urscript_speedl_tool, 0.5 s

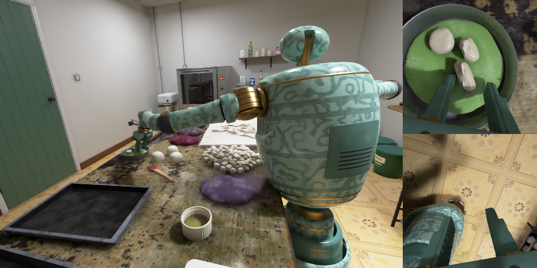R 678 309 1131, 0 100 0, 97 0 22, 40. L -377 405 1034, -34 92 18, 51 2 86, 37. Base. Camera 445, -2 31 95, 100 6 0

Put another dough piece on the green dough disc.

speedl(in_tool([0.000, 0.000, 0.000, 0.00, 0.00, 0.00]), a=5) # right
rq_move(162) # right
speedl(in_tool([-0.074, 0.016, -0.171, 0.01, -0.04, 0.01]), a=5) # left
rq_move(168) # left
set_base([0.000, 0.000, 0.000])
